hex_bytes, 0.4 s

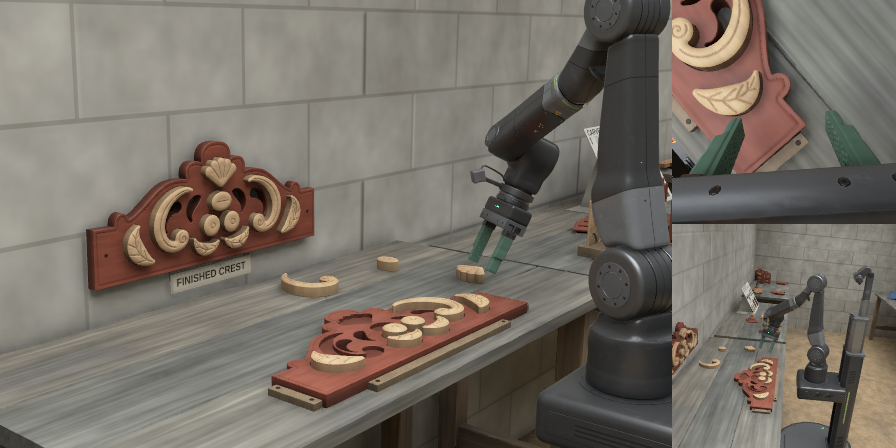R 289 442 1716, -41 91 -11, -25 0 97, 75. Base. Camera 533, 0 21 98, 100 -1 0

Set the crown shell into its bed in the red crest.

5DCCEF7AD6237CAC2B508800800800
